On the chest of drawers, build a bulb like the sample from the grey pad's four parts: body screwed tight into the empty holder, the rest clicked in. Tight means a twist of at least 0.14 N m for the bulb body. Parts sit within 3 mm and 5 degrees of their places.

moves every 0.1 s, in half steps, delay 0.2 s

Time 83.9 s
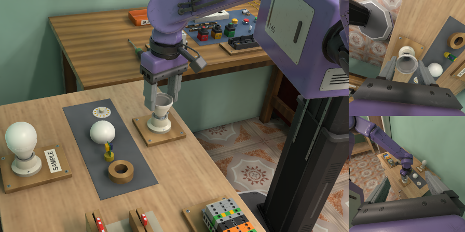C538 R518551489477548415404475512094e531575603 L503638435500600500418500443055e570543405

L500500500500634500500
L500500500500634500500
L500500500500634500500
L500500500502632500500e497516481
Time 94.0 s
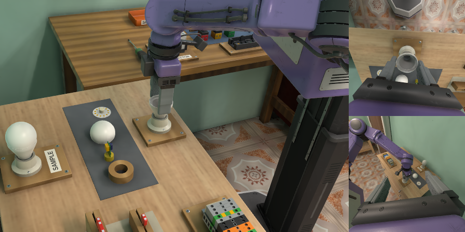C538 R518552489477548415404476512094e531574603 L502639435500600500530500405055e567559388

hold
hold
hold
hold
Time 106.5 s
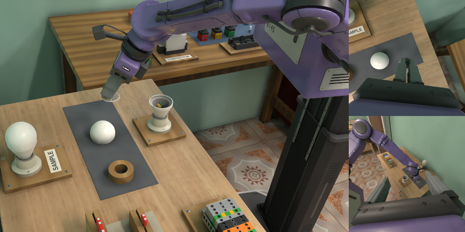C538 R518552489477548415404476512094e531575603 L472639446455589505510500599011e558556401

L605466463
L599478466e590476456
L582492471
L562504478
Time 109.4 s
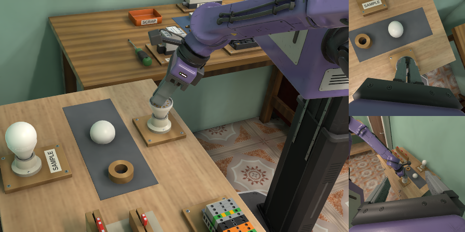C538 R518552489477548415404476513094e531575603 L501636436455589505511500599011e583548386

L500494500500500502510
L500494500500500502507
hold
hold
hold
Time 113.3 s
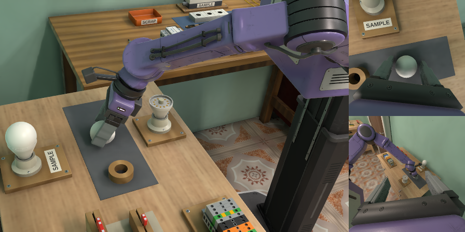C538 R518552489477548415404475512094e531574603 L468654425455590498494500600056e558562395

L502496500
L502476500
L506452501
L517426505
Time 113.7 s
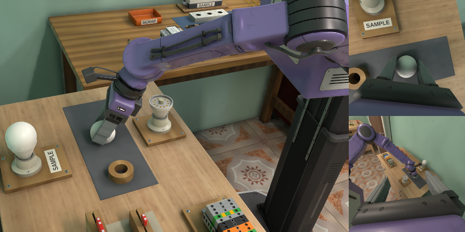C538 R518552489477548415404475512094e531574603 L468654425455590498494500600053e558562395

L535412512
L556408519
L573414524e566442493
L588426529
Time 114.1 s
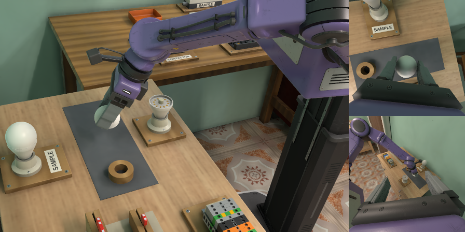C538 R518552489477548415404476512094e531574603 L472641426455589498494500600053e563557393

L596438532
L600458533
L596476530
L577502525
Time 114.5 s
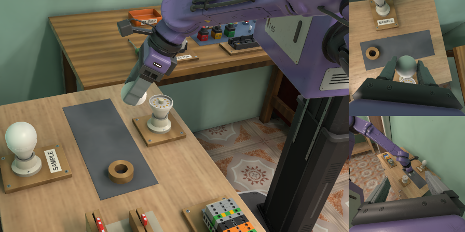C538 R518551489477548415404476512094e531574603 L487628431455589498494500600053e576547391

L552520517
L527522509
L510514504
hold
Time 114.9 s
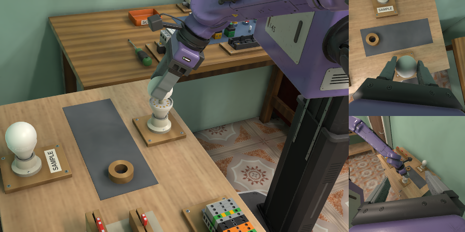C538 R518551489477548415404475512094e531574603 L500628435455589498494500600053e584544389

hold
hold
L500512500
L500524500
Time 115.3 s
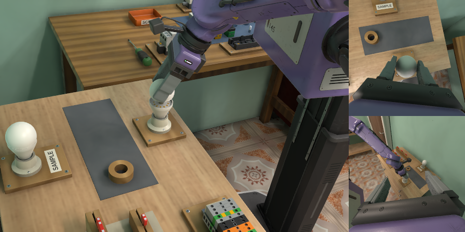C538 R518551489477548415404475512094e531574603 L501629435455590498494500600053e584544389

L500530500
L500524500
hold
hold
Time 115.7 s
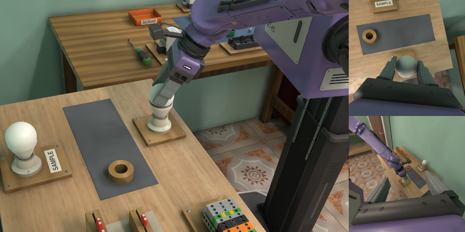C538 R518552489477548415404475513094e531574603 L500633435456590498494500600053e583544390

hold
L500500500500500500511
hold
hold
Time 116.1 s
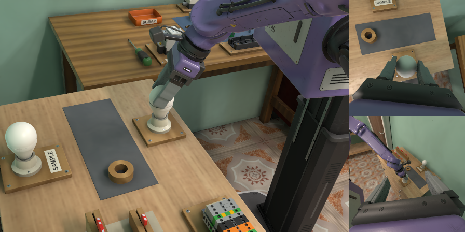C538 R518551489477548415404475512094e531574603 L501634435455589498494500600059e582545390

hold
L500490500
L500474500
L498458500
L496450499
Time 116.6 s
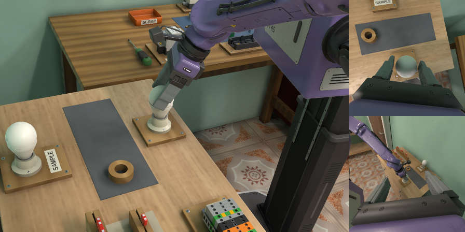C538 R518551489477548415404475513094e531574603 L501634435456590498494500600064e582545390

L496456499500500500460e517490505
L496468499500500500460
L498486500498500498460
L498496500500500498469
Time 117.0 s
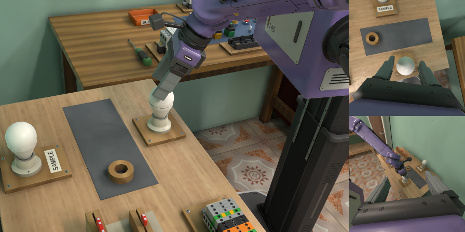C538 R518551489477548415404475512094e531574603 L500626435455589498494500600063e585543389

L500506500500500500500
L500510500
L500514500
L498518500
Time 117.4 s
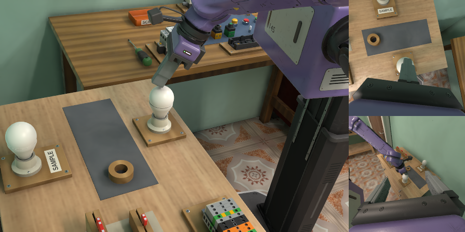C538 R518551489477548415404476513094e531575603 L500624435456590498494500600000e586543390

L496524499
L494534499
L494538499
hold
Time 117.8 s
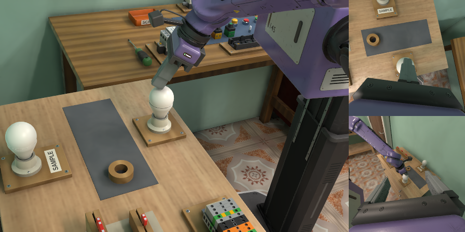C538 R518551489477548415404475512094e531574603 L500625435455589498494500600000e585543390

L494532499
L496524499
L500514500
L502504500
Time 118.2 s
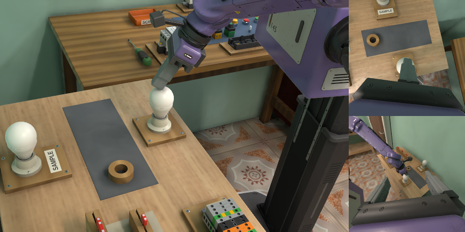C538 R519551489477548415404475512094e531575603 L500626435454589497494500600000e585543390

L502498500501500496540
L502492500500500498540
L500492500500500500540
L500492500500500500526
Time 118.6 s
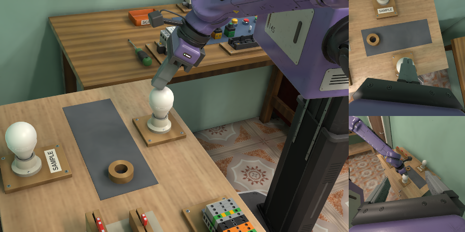C538 R518552489477548415404476513094e531575603 L500626435455590497494500600015e585543390

hold
hold
L502514500
L506538499
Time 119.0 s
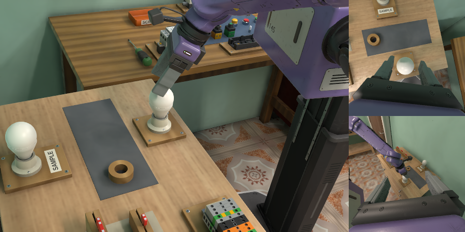C538 R518551489477548415404475513094e531575603 L500624435456590497494500600066e586543390

L508554499
L504552501
L502536500
hold
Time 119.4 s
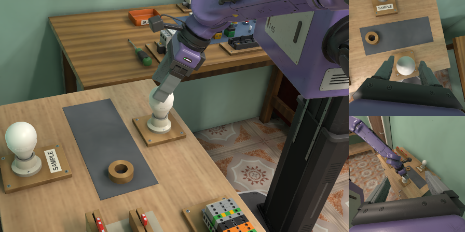C538 R518551489477548415404475513094e531575603 L500629435456590497494500600066e584544390

L502506500
hold
L500500500500500500484
hold
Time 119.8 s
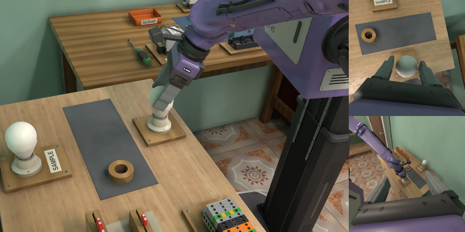C538 R518551489477548415404475512094e531575603 L501634435456590497494500600066e582544390

hold
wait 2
L498496500
hold
L498494500
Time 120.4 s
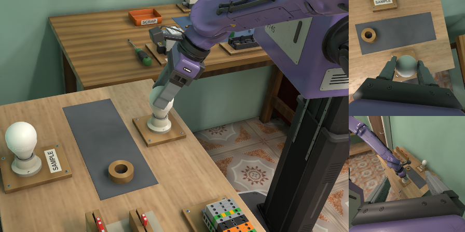C538 R518551489477548415404475513094e531575603 L501634435456590497494500600054e582544390

hold
hold
L498494500502500502512
hold
hold
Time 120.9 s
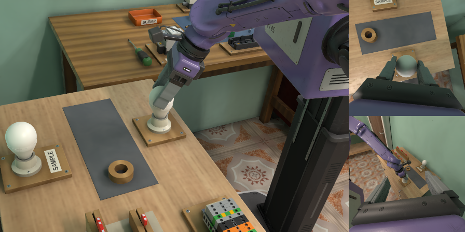C538 R518551489477548415404475513094e531575603 L501634435457590497494500600054e582544390

hold
L502498500500500500528
L504482501
L508460499
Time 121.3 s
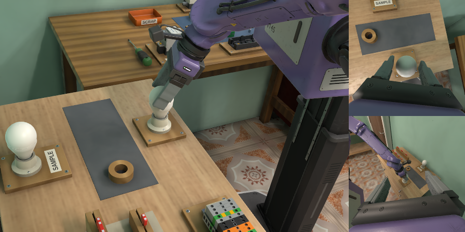C538 R518551489477548415404475512094e531575603 L500633435456590498494500600066e582544390

L518428501
L530406501
L542394503e560504469
L550396504e554524456
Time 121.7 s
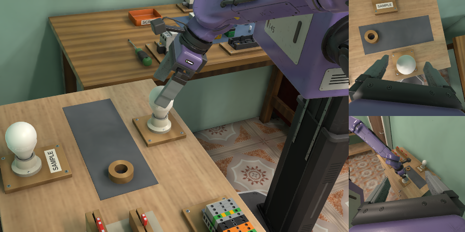C538 R518552489477548415404476512094e531575603 L502627435456590498494500600094e586544389

L550412504e540532454
L542434501e528528466
L526462500e515516482
Le505508493
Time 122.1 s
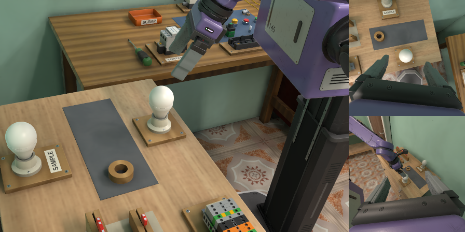C538 R518552489477548415404475512094e531575603 L510609436455589498494499600094e596546382

hold
hold
hold
hold
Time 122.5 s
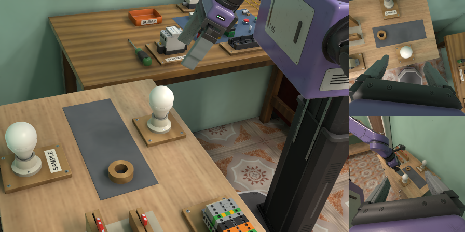C538 R518551489477548415404475513094e531575603 L513605436456590498494500600094e598548380

hold
hold
hold
hold
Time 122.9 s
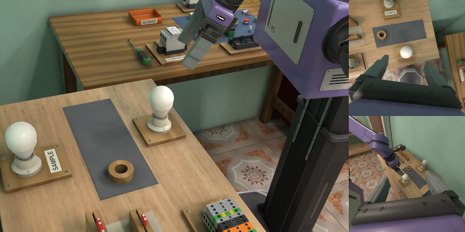C538 R518551489477548415404475512094e531575603 L513605436456590498494500600094e598548380

hold
hold
hold
hold
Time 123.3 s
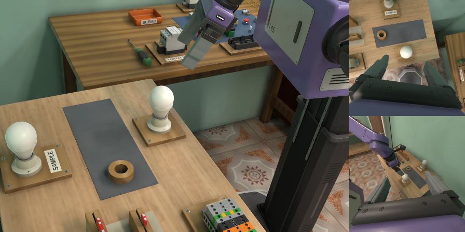C538 R518551489477548415404475512094e531575603 L513605436456590498494500600094e598548380

hold
hold
hold
hold
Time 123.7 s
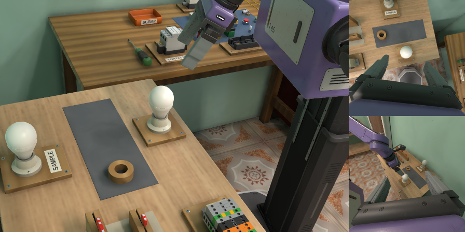C538 R518551489477548415404475512094e531575603 L513605436456590498494500600094e598548380

done
